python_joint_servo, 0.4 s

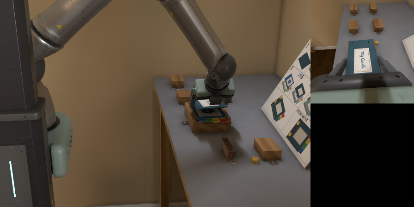R joints 100 42 11 103 54 49 46, 182 -526 81, 71 -4 -71, -1 -100 4, 95. Torso joints 463. Base. Camera -1010 -226 535, 93 -10 -35, -11 -99 0
arm.servo_j([1.744, 0.734, 0.188, 1.806, 0.950, 0.853, 0.795])
arm.gripper.move(0.095)
torso.move(0.463)
base.move(0.000, 0.000, 0.000)

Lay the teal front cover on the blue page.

arm.servo_j([1.750, 0.748, 0.209, 1.806, 0.949, 0.831, 0.794])
arm.gripper.move(0.089)
